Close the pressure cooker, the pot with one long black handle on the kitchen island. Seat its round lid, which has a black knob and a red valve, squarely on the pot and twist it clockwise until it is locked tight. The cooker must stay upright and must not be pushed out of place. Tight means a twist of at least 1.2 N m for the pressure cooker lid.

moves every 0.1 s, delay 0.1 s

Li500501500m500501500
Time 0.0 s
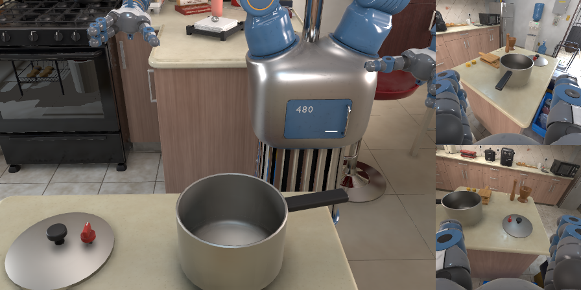C532 R443576484500524403400490498114t500428616i515570617m485570617e476493535 L593584440421515441439489579114t500572616i515429617m485429617e653504495

R499501496501501499500t500505500i500494500m500494500 L498500499500500499500t500495500i500506500m500506500
R497502490503503499500t500511500i500488500m500488500 L496501497501501497500t500488500i500512500m500512500
R494505480506505497500t500511500i500489500m500489500 L492502493502502493500t500488500i500511500m500511500
R490509469509508495500t500510499i500490499m500490499 L487503489503503489500t500490499i500511499m500511499
R487511462511510494500t500510499i500490499m500490499 L484504487504504487500t500490499i500511499m500511499
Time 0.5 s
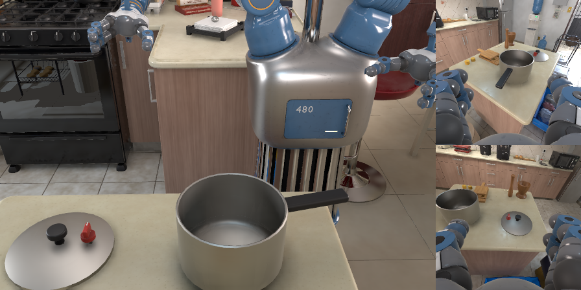C532 R440578476494533406400495505095t500440616i515558618m485558618e478491533 L589585437421525444441493580095t500560616i515442618m485442618e649501495

R486511459512511494500t500511500i500489500m500489500 L482505486504504485500t500489500i500511500m500511500
R486511458512512494500t500511500i500488500m500488500 L482505486504504485500t500488500i500512500m500512500
R487512458512512494500t500512500i500488500m500488500 L483504486504504485500t500488500i500512500m500512500
R487513457512512494500t500511500i500489500m500489500 L483504486504503485500t500488500i500511500m500511500
R486514457512512494500t500502500i500498500m500498500 L482504486504503485500t500497500i500503500m500503500
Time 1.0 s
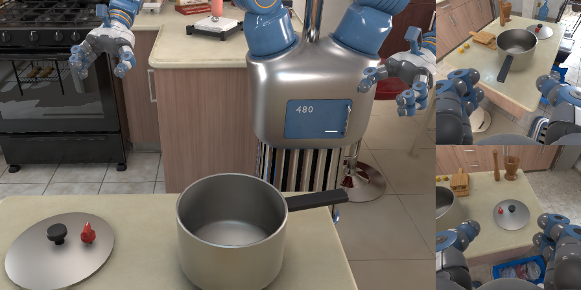C532 R433585452480554418403503526064t500456616i515542618m485542618e477493526 L580588429427550453447502585063t500544616i515458617m485458617e640497494

R486516457513511494500t500508499i500493499m500493499 L482505486504504485500t500491498i500507499m500507499
R486518458513511494500t500504500i500497500m500497500 L482506486504504485500t500499500i500501500m500501500
R486521458512512494500t500506499i500495499m500495499 L482507486504504486500t500493499i500505499m500505499
R486524459512512494500t500512497i500490498m500490498 L483508485504504486500t500500501i500501500m500501500
R487528461511511494500t500500501i500499500m500499500 L482509485504503485500
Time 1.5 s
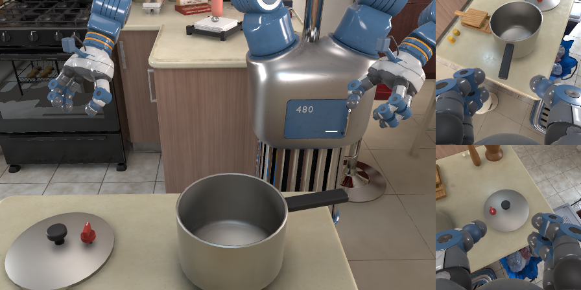C532 R426596428472574439412505547049t500464615i515536617m485536617e469504511 L570591420441572463455509589051t500537616i515463617m485463617e626497488

R486531463510510495500t500497501i500502501m500502501 L481511486504503485500
R487534466510509495500 L482514487504504485500t500501500e436505494
R489538469509508496500 L483517486504504485500e430511496
R490540471508507497500 L482520486504503485500e424521499
R490542473507507497500 L482524487504503485500e416534502
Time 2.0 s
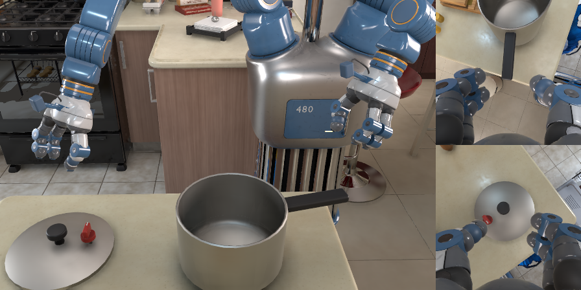C532 R420615409471586458421503561053t500461616i515537618m485537618e461528493 L560600412462589474465512593053t500539616i515463617m485463617e590502484

R491540476507507497500 L483525487503503486500e417546505
R493535478506506497500 L486522488503503488500e425557508
R495526484504504498500 L490517491502503491500e442557509
R497517490503503499500 L493511494501502494500e462546508
R499508495 L497505498500501497500e480527505
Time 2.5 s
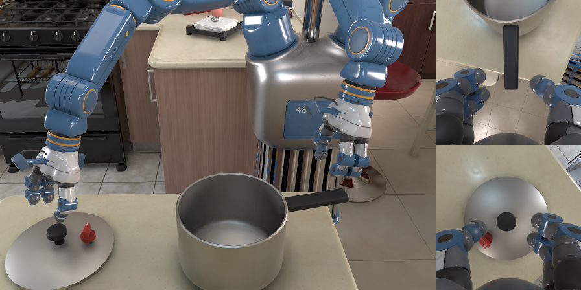C532 R417632399472591470427500569054t500461616i515537618m485537618e465554479 L553611406479596481473513595053t500539616i515463617m485463617e554529487

hold
hold
hold
hold
L500500500
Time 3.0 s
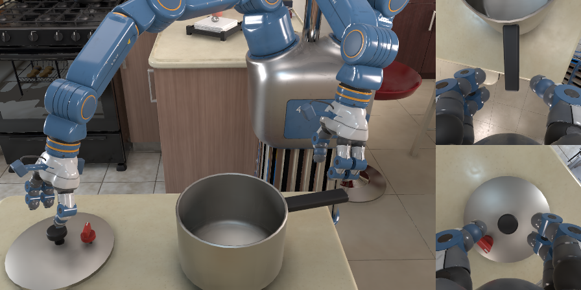C532 R417633398472591470428500569054t500461616i515537618m485537618e465556479 L552611406480596481473514595053t500539616i515463617m485463617e553532488

hold
R499499501
hold
R500499501
hold
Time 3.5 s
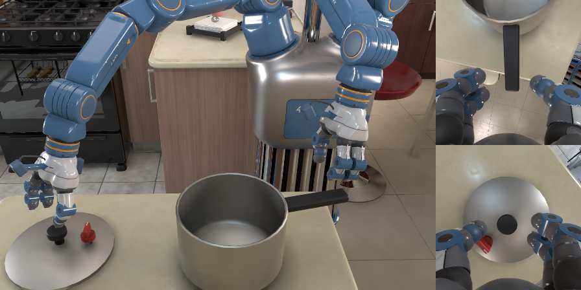C532 R416633398472591470428500569054t500461616i515537618m485537618e465556479 L552611406480596481473514595053t500539616i515463617m485463617e553532488

hold
R500508500 L500509500t500496500i500503500m500503500
R501516500 L499520499500500499500t500497499i500501500m500501500
R501522500 L498529498t500492498i500506499m500506499
R500524500t500503500i500497500m500497500 L498534497t500496500i500504500m500504500
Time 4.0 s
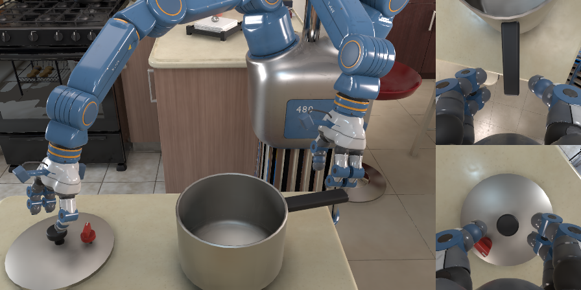C532 R416639398472591470428500569054t500461616i515537618m485537618e466561478 L552619405481596481473514595048t500535615i515465617m485465617e552536486

R500522501t500505500i500495500m500495500 L499530499t500492501i500509501m500509501
R500517501t500505500i500495500m500495500 L501523500t500498501i500502501m500502501
R500511501t500506500i500495500m500495500 L500514501t500494498i500505499m500505499
R500507500t500506500i500494500m500494500 L500508501t500497500i500503500m500503500
Rt500506500i500494500m500494500 L500504500t500496500i500505500m500505500
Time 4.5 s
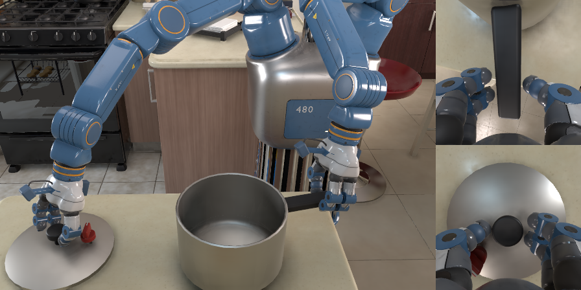C532 R416648398472591470428500569041t500468616i515531618m485531618e467569477 L552631405481596481473514595034t500528615i515471617m485471617e552543483

R501501500t500506500i500494500m500494500 L500501500t500497501
Rt500500499i500494500m500494500 Lt500499499i500502499m500502499
Ri500494500m500494500 Lt500493497i500506498m500506498
Rt500499500i500494500m500494500 Lt500490495i500508496m500508496
Ri500494500m500494500 Lt500489495i500509496m500508496
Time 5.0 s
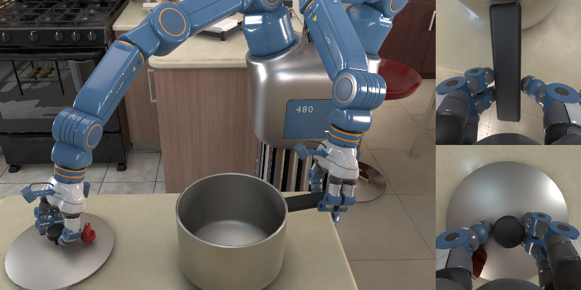C532 R416648398472591470428500569032t500469616i515524618m485524618e467569477 L552631405481596481473514595028t500526615i515475617m485475617e553543483

Rt500503500i500497499m500497499 Lm500508496
Rt500510496i500493496m500493496 Lt500488494i500510496m500509496
Rt500515493i500489494m501489494
Rt500516492i499487493m501488493 Lt500488495
R500498501t500516492i499486493m501488494
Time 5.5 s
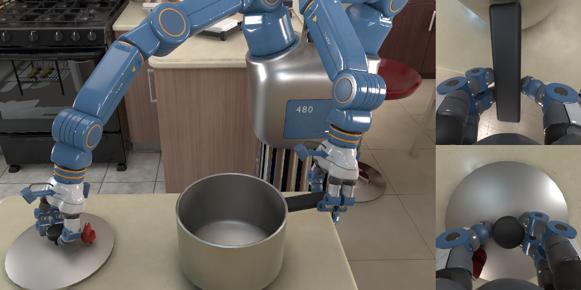C532 R417648398472591470428500569027t500472615i516522617m484521617e468569477 L552631404481596481473513595027t500525615i515475616m485476616e553543483

Rt500515493
Rm502489495
hold
R500496501 L501498501t500490495i500509496m500509497
L501497501
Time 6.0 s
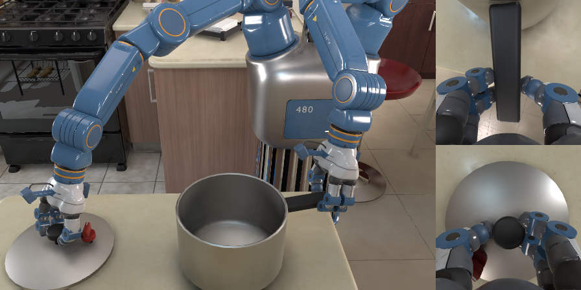C532 R416648398472591470428500569026t500472615i516522617m483520617e467569477 L552631404481596481473513595027t500525615i515475617m485475617e553543483

hold
R501497501
Ri497486493m503490495 Lt500491496i500508497m500508497
Lm500507497
R501494501
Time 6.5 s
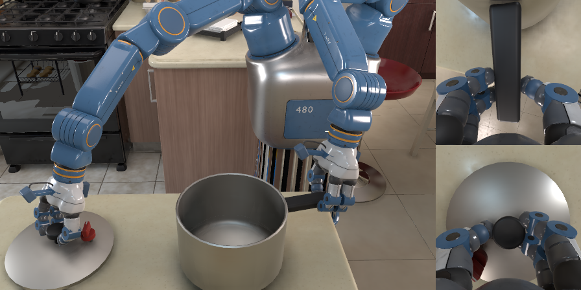C532 R416648398472591470428500569026t500472615i516522617m483519616e467568477 L552631404481596481473514595027t500525615i515475617m485475617e553543483

R501489501 Lt500492496i500507497
R501480501m504491495
R502468501500499500500
R506457501500496500500
R512451501500492500500e494455509
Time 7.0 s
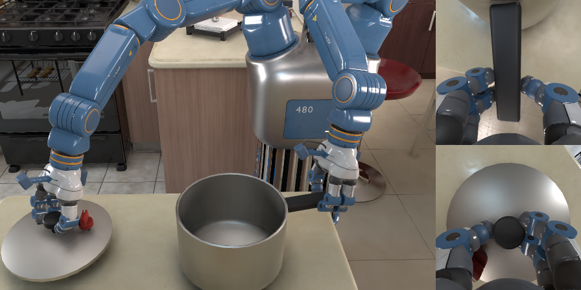C532 R418635398473591470426500567026t500472615i516522617m484519616e464556479 L552631404481596481473514595027t500525615i515475617m485475617e553543483

R517449500500489500500e497455511
R520450499500488499500e499460512
R525455499500488499500t500515493i496486493m505491496
R533460499500487500500
R541469498500486500500
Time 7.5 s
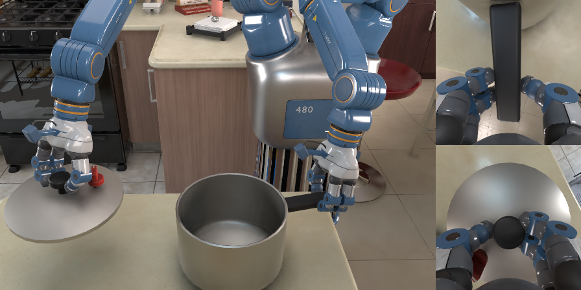C532 R430611398480591464413500549026t500472615i516522617m484519617e464533486 L552631404481596481473514595027t500525615i515475617m485475617e553543483

R547479497500486499500
R550488496500487499500
R551494497500488500500
R552497497500488500500
R552497497500488500500i495486493m505491495
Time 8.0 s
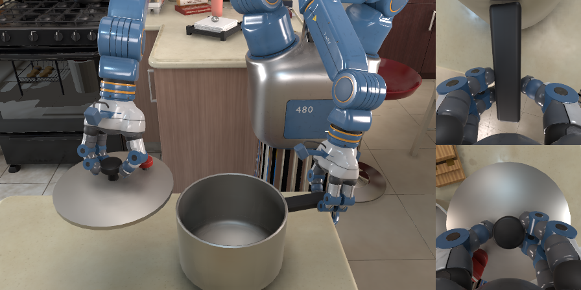C532 R457605396489591460403500526026t500472615i516522617m484519617e469523488 L552631404481596481473514595027t500525615i515475617m485475617e553543483

R551497497500488499500
R551498497500489499500
R551498497500489500500e515492491
R551498498500488500500
R549499498500489500500
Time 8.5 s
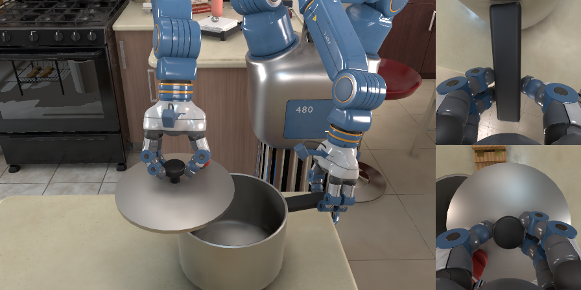C532 R485605394499591459400500504026t500472615i516522617m484519617e476519484 L552631404481596481473514595027t500525615i515475617m485475617e553543483

R545501498500490499500
R537503498500491499500i494485492m506491495
R528506499500493500500
R519506500500495500500
R512503501500497500500
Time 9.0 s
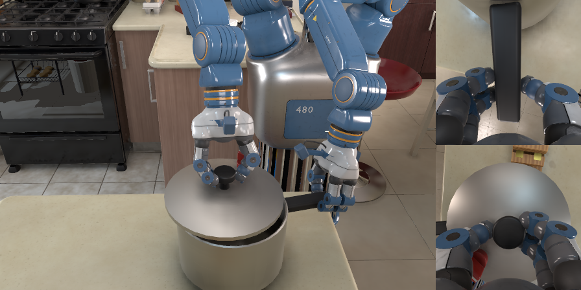C532 R504609393505591460401501488026t500472615i516522617m484519617e481520479 L552631404481596481473514595027t500525615i515475617m485475617e553543483

R506500501500498500500
hold
hold
hold
hold
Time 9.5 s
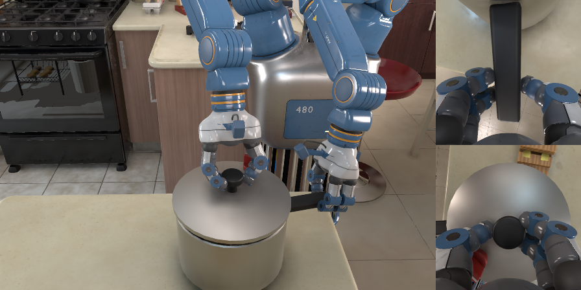C532 R505609393506591460401501487026t500472615i516522617m484519617e481521478 L552631404481596481473514595027t500525615i515475617m485475617e553543483

R500498502
R501499502
hold
Ri493485492m507492495
hold
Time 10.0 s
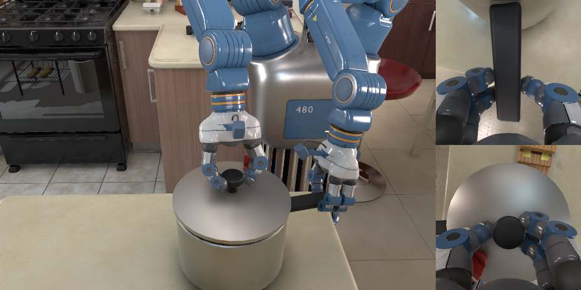C532 R505610393506591460401501487026t500472615i516522617m484519617e481521478 L552631404481596481473514595027t500525615i515475617m485475617e553543483

hold
R500499502499500500500
R499501503497500499500
R499503503497500498500
R500503502
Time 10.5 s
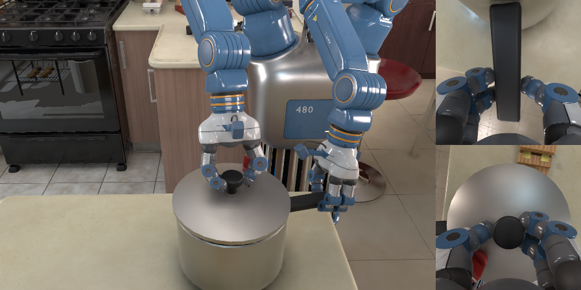C532 R505611393507590457401502487026t500472615i516522617m485519616e480521479 L552631404481596481473514595027t500525615i515475617m485475617e553543483

R500503501
R501503501
R501503502
R500503502
R500504502
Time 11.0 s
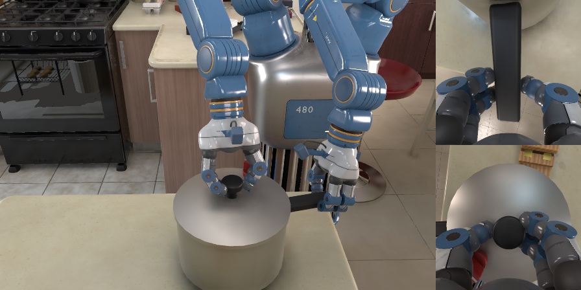C532 R505613393508590457401502487026t500472615i516522617m484519616e480522478 L552631404481596481473514595027t500525615i515475617m485475617e553543483

R500505501 Lt500491497i500508497m500508497
R500506501500503500500i492485492m507492496
R500498501500500500500 L500500500
L500500500
hold
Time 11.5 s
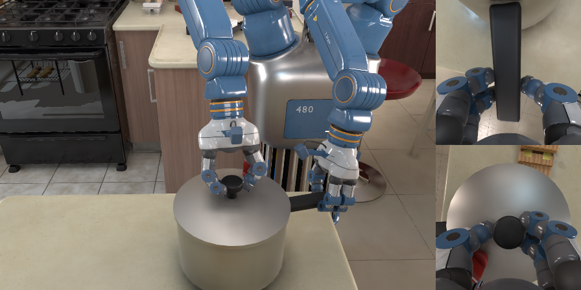C532 R505613393508590457401502487026t500472615i516522617m485519616e480522478 L552631404481596481473514595027t500525615i515475617m485475617e553543483

hold
hold
hold
R501499501500507500500 Lt500493497i500507497m500507497
R501499501500515500500 Lm500506497
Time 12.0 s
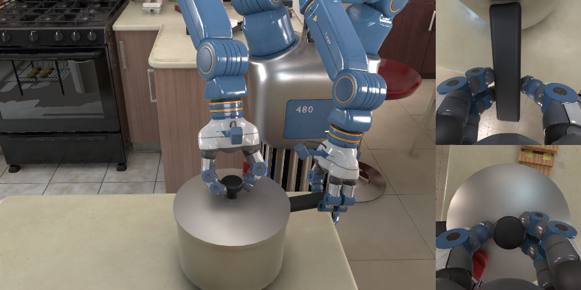C532 R505613393506590456400502491026t500472615i517522617m485520617e482521478 L552631404481596481473514595027t500525615i515475617m485475617e553543483

R501499500500518500500i490485491 Lt500494497i500506497
R501498500500517500500 Li500506498m500506498
R500498500500511500500
Lt500493497i500507497m500507497
hold
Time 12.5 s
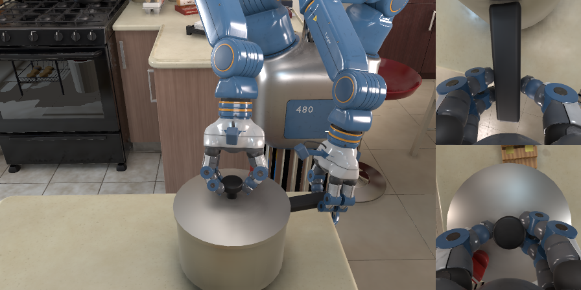C532 R505614393496590456401503514026t500472615i516522617m485520617e488518476 L552631404481596481473514595027t500525615i515475617m485475617e553543483

hold
R500500500t500509497i493490495m503495498
Rt500492504i492506503m504510504
Rt500467504i496540503m502542503
Rt500446493i498561491m500564491
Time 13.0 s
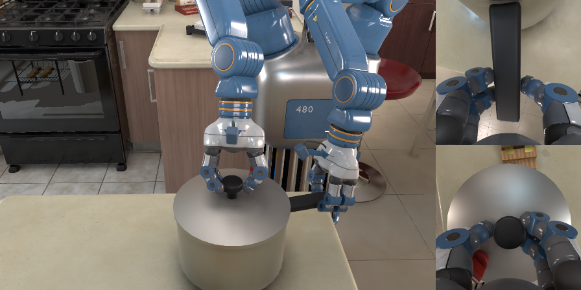C532 R505613393496590456401503514043t500464618i513531621m487529620e488518476 L552631404481596481473514595027t500525615i515475617m485475617e553543483

R500501502t500449485i503559483m498560484
Rt500466484
R500500501t500483488
Rt500490492i500509492m499508493
Rt500494494m499507493
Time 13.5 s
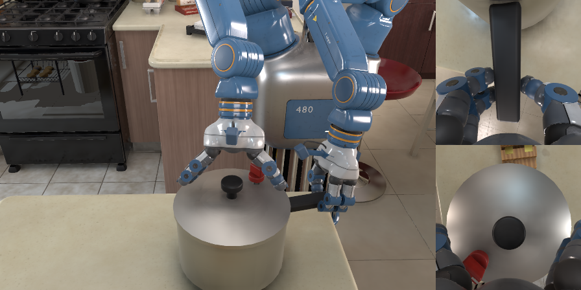C532 R505614393496590456401502514114t500414605i515588606m486585609e488518476 L552631404481596481473514595027t500525615i515475617m485475617e553543483

Rt500496496 Lt500492497i500508497m500508497
R500501500502501500500
R500503500506501500500m500504496
R499506500510501499500
R499508500515502498500
